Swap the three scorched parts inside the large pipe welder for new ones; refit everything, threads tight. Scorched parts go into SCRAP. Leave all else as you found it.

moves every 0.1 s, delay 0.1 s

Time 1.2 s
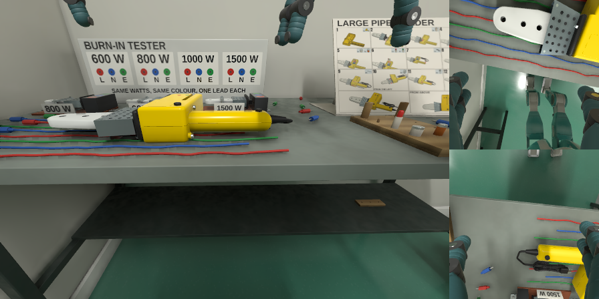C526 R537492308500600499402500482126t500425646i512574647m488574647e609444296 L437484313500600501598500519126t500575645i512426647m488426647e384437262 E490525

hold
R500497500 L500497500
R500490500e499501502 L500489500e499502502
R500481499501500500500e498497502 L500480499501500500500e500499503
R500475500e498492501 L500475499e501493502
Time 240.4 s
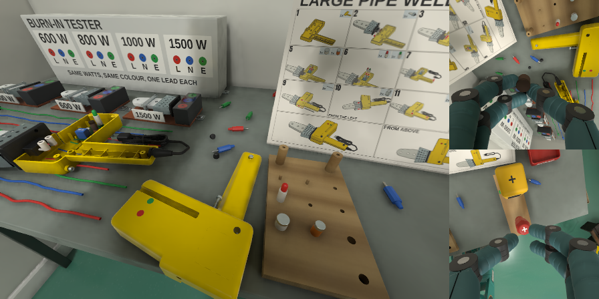C540 R605492259519598503590484459013t500484645i512514646m488514647e633432192 L526487294484589542441525423003t500511646i512485647m488497645e467427290 E514540

B500460500
B500460499
B500460499
B501460500
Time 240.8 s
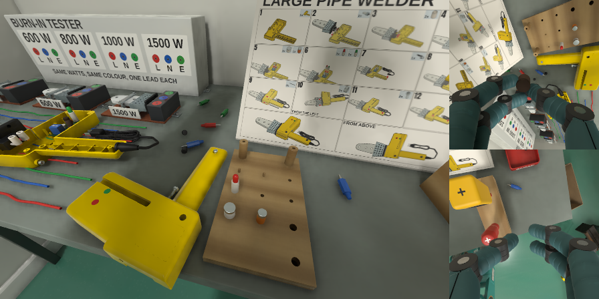C540 R609495260519598503590484458013t500484645i512514646m488514647e635435194 L530490295484589542441525423003t500511646i512485647m488497645e469430292 E514540

B501460500
B500461500
B500461499
B500461499
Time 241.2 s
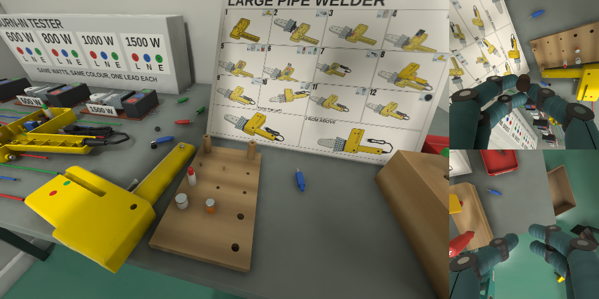C540 R605495257519598503590484458013t500484645i512514646m488514647e633434189 L526490291484589542441525423003t500511646i512485647m488497645e467430288 E514540

B500462500
B500463500
B500463500
B500464499
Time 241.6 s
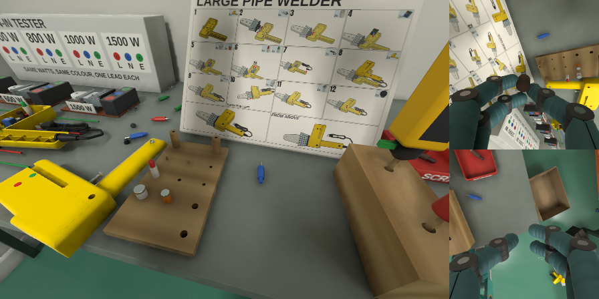C540 R608493261519598503590484459013t500484645i512514646m488514647e634433194 L528488295484589542441525423003t500511646i512485647m488497645e467428292 E514540

B500465499
B500466500
B500467500
B500468500
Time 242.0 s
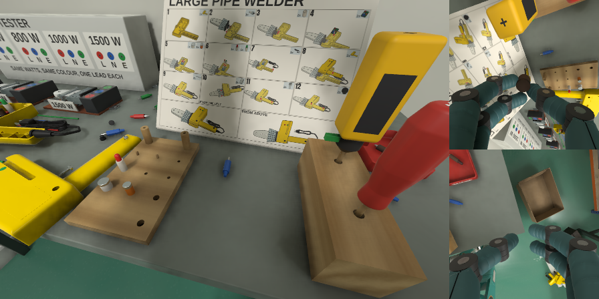C540 R608493259519598503589484458013t500484645i512514646m488514647e633433192 L529489294484589542440525424003t500511646i512485647m488497645e467428292 E514540

B500469500
B500471500
B500472499
B500473499
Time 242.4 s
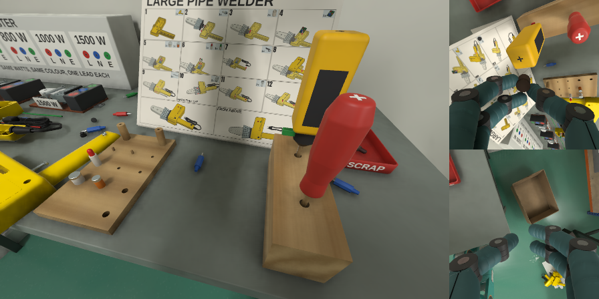C541 R606495259519598503590484459013t500484645i512514646m488514647e632435192 L527490294484589542441525423003t500511646i512485647m488497645e465430291 E514540

B501474500
B501476500
B500477500
B500479500
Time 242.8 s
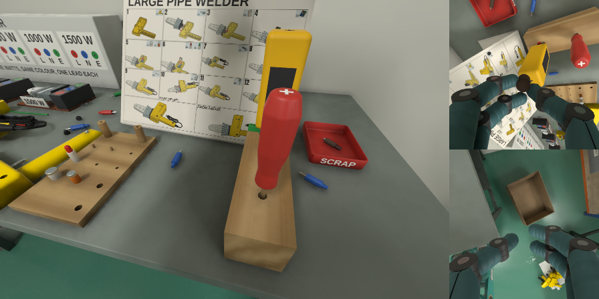C540 R604493261519598503589484458013t500484645i512514646m488514647e631433194 L526488296484589542440525424003t500511646i512485647m488497645e465428294 E514540

B500481500
B500482500
B500484500
B500486499
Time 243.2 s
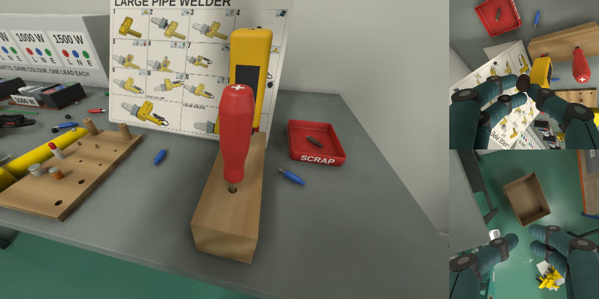C539 R608492263519598503589484458013t500484645i512514646m488514647e634432196 L529488298484589542440525424003t500511646i512485647m488497645e468428296 E514540

B500487499
B500489500
B500491500
B500493500
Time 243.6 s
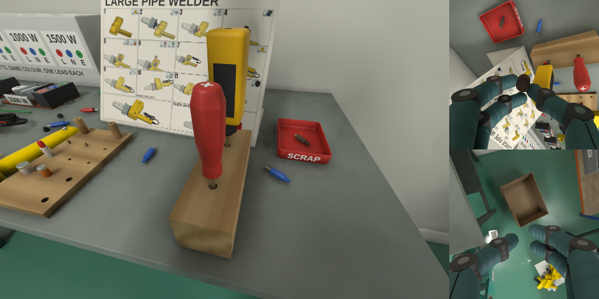C540 R602494260519598503589484457013t500484645i512514646m488514647e627434193 L524489296485589542440525424003t500511646i512485647m488497645e463429294 E514540

B500494500
B500496500
hold
hold
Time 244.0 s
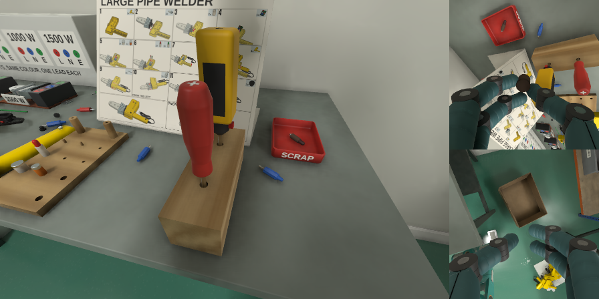C540 R602494261519598503590484459013t500484645i512514646m488514647e628434194 L523489295484589542441525423003t500511646i512485647m488497645e462429293 E514540

hold
hold
hold
hold
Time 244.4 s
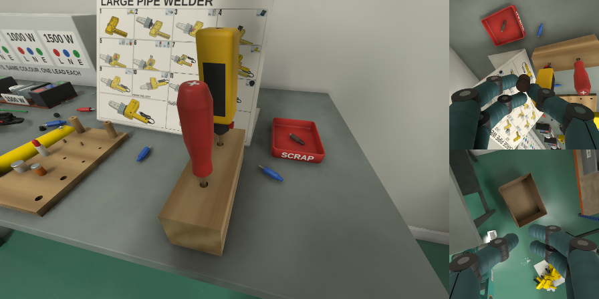C540 R602494261519598503590484459013t500484645i512514646m488514647e628434194 L523489296484589542441525423003t500511646i512485647m488497645e462429293 E514540

Le500491496
Le501476488
Le502467481
Le503467478
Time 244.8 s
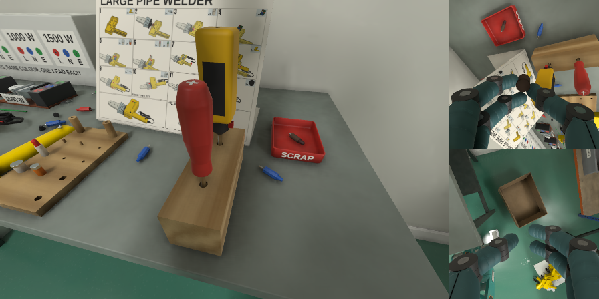C540 R601491259519598503590484458013t500484645i512514646m488514647e627431193 L522487294484589542441525424003t500511646i512485647m488497645e462418287 E514540

Le504469477
Lt500496498i500506498e506472476
Le507473474
L500499500e509474471
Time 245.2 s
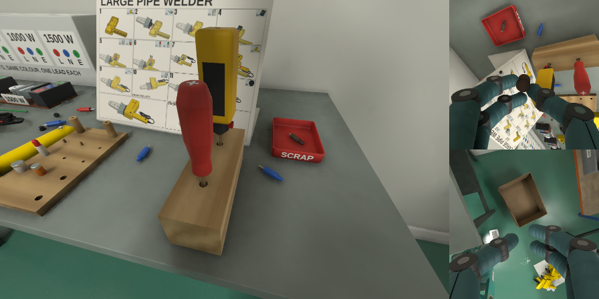C540 R602494261519598503590484459013t500484645i512514646m488514647e628434195 L523489296484589542441525423003t500511645i512485647m488497645e465407277 E514540

Le509478472
Le506485480
L500500501
hold
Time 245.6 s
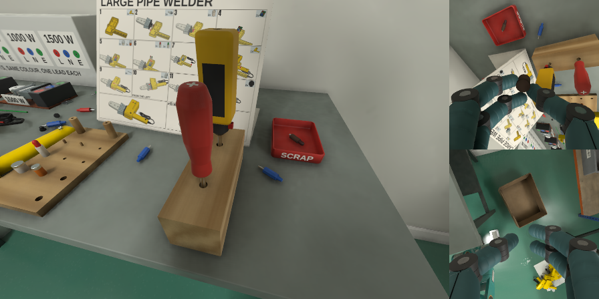C540 R602494261519598503590484459013t500484645i512514646m488514647e628434195 L523490295484589542441525423003t500511645i512485647m488497645e468402269 E514540

hold
hold
L506507509
L513516520
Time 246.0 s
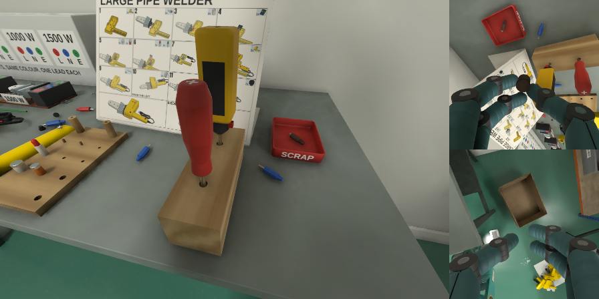C540 R601491259519598503590484458013t500484645i512514646m488514647e627431193 L523487295484589542441525424003t500511645i512485647m488497645e468400269 E514540

L518524528
L520528532
L518532532501499500500
L516534529t500495498i500507498e520531510
